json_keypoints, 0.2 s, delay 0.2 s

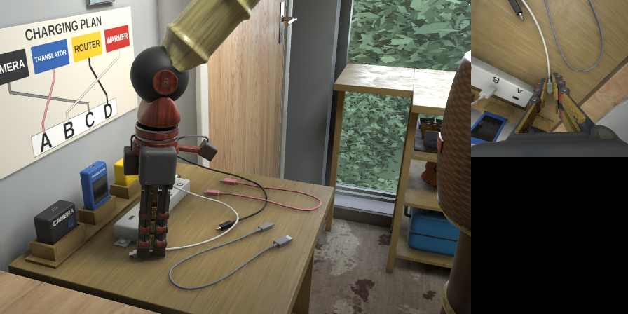R 683 431 22, 9 5 -99, -50 87 0, 12. Base. Camera 378 1036 457, 24 -89 -39, -96 -26 1
{"arm": {"points": [672.1, 425.3, 141.2, 691.4, 417.4, 22.0, 675.4, 445.1, 21.8]}, "base": [0.0, 0.0, 0.000]}

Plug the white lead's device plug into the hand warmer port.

{"arm": {"points": [664.7, 424.5, 176.4, 692.6, 418.4, 59.4, 678.6, 432.9, 57.1]}, "base": [0.1, 0.0, 0.000]}
